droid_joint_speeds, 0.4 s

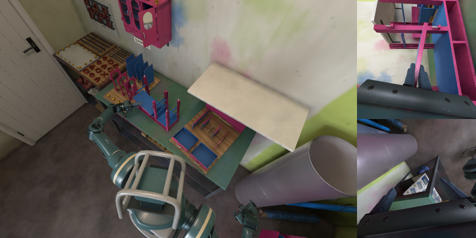R joints -48 52 44 135 59 -76 -54, 305 -420 89, 42 0 -91, -85 34 -39, 110. L joints 57 83 -91 57 -157 -69 -43, 477 556 174, 78 -62 -9, 7 22 -97, 10. Torso joints 411. Base. Camera 10 -93 1234, 43 27 -86, 58 -82 3

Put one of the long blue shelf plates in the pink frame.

[0.00, 0.00, 0.00, 0.00, 0.00, 0.00, 0.00, 0.00, 0.08, -0.30, 0.06, -0.35, -0.11, 0.00, 0.15, 1.00, 0.000, 0.000, 0.000, 0.000]
